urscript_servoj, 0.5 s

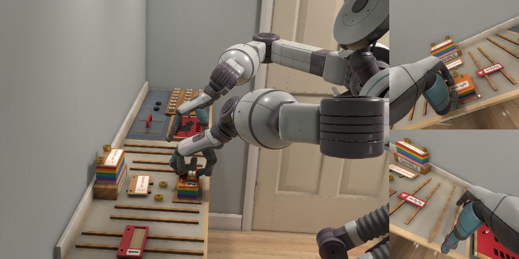R joints 128 54 -96 126 54 -70 82, 693 -115 49, -1 14 -99, 100 0 -1, 84, tips 21 -14 152, 21 128 153, 8 55 93. L joints -31 121 59 131 53 -60 92, 667 179 46, 2 -16 -99, -100 -9 -1, 11, tips 24 -36 133, 26 -78 135, 9 -55 81. Torso joints 284. Base. Camera 616 1489 681, 3 -94 -35, -100 -5 4
servoj([2.2349, 0.9372, -1.6699, 2.1979, 0.9438, -1.2207, 1.4387]) # right
rq_move(74) # right
set_thumb([0.021, -0.014, 0.152]) # right
set_index([0.021, 0.128, 0.153]) # right
set_middle([0.008, 0.055, 0.093]) # right
servoj([-0.5438, 2.1055, 1.0344, 2.2871, 0.9219, -1.0532, 1.6110]) # left
rq_move(232) # left
set_thumb([0.024, -0.036, 0.133]) # left
set_index([0.026, -0.078, 0.135]) # left
set_middle([0.009, -0.055, 0.081]) # left
set_torso([0.284])
set_base([0.000, 0.000, 0.0000])

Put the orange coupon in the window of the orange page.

servoj([2.2346, 0.9368, -1.6700, 2.1969, 0.9441, -1.2204, 1.4382]) # right
rq_move(75) # right
set_thumb([0.021, -0.013, 0.152]) # right
set_index([0.021, 0.130, 0.153]) # right
servoj([-0.5448, 2.1016, 1.0305, 2.2888, 0.9177, -1.0516, 1.6104]) # left
rq_move(239) # left
set_thumb([0.025, -0.037, 0.132]) # left
set_index([0.026, -0.077, 0.135]) # left
set_middle([0.009, -0.056, 0.081]) # left
